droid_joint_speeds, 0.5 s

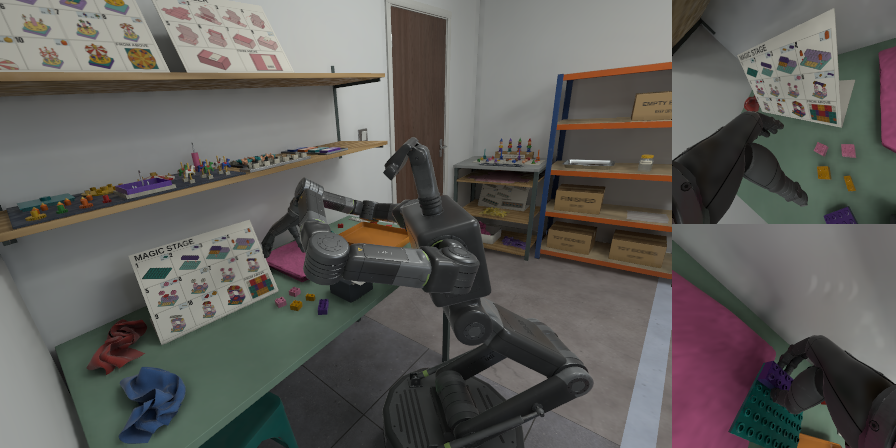R joints 76 61 -41 92 37 -107 50, 543 -512 102, -16 -15 -98, 68 -73 0, 26, tips 15 25 124, 24 65 125, 6 65 125, -10 42 56, -22 41 51. L joints 117 13 -76 92 69 -98 74, 546 -22 219, 0 0 -100, -100 0 0, 96, tips 15 12 123, 21 -106 124, 4 -106 125, -13 -107 122, -28 -104 102. Torso joints 151. Base. Camera 313 945 648, 6 -94 -34, -100 -3 -9

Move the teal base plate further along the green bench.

[-0.01, 0.01, 0.00, 0.00, 0.01, 0.01, 0.00, 0.89, 0.000, 0.000, 0.000, 0.000, 0.000, 0.000, 0.000, 0.000, 0.000, 0.000, 0.000, 0.000, 0.000, 0.000, 0.000, 0.00, -0.01, 0.00, -0.01, 0.00, 0.00, 0.00, 0.00, 0.000, 0.000, 0.000, 0.000, 0.000, 0.000, 0.000, 0.000, 0.000, 0.000, 0.000, 0.000, 0.000, 0.000, 0.000, 0.000, 0.023, 0.304, 0.095]
